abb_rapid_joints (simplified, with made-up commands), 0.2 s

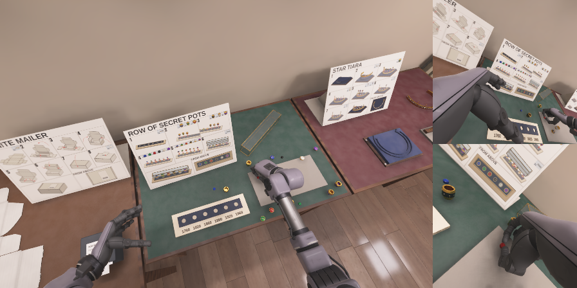R joints 0 9 87 20 -51 -20, 472 -302 8, 0 0 -100, 97 26 0, 0, tips 15 36 108, 22 57 109, 5 43 70, -11 40 61, -27 38 56. L joints -26 23 135 51 -51 51, 369 170 237, 9 -90 -43, -95 -20 22, 96, tips 15 12 123, 26 -105 124, 5 -106 125, -16 -106 122, -40 -102 103. Torso joints 581. Base. Head -17 60. Camera 223 -20 877, 47 -15 -87, -30 -96 0
T_ROB_R: MoveAbsJ [-0.1,8.7,86.9,20.3,-51.4,-19.7], v10, fine, tool0;
T_ROB_R: g_MoveTo 0.0;
T_ROB_R: Set_thumb [15.4,36.0,107.8];
T_ROB_R: Set_index [21.8,56.9,108.8];
T_ROB_R: Set_middle [5.0,43.4,69.5];
T_ROB_R: Set_ring [-11.4,40.1,61.5];
T_ROB_R: Set_little [-27.1,37.6,56.2];
T_ROB_L: MoveAbsJ [-25.8,22.8,134.6,51.3,-51.4,51.3], v10, fine, tool0;
T_ROB_L: g_MoveTo 96.0;
T_ROB_L: Set_thumb [15.1,12.0,123.1];
T_ROB_L: Set_index [25.9,-105.4,124.4];
T_ROB_L: Set_middle [5.0,-106.2,125.3];
T_ROB_L: Set_ring [-16.1,-106.3,121.7];
T_ROB_L: Set_little [-39.7,-102.0,103.2];
Set_torso [581.0];
Set_base [0.0,0.0,0.0];
Set_head [-17.2,60.2];

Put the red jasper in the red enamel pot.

T_ROB_R: Set_thumb [16.4,41.5,105.8];
T_ROB_R: Set_index [21.8,52.4,106.7];
T_ROB_R: Set_middle [5.0,43.4,67.3];
T_ROB_R: Set_ring [-11.4,40.6,58.7];
T_ROB_R: Set_little [-27.1,37.6,54.7];
T_ROB_L: Set_thumb [15.0,11.9,123.1];
Set_base [0.0,-0.1,0.0];
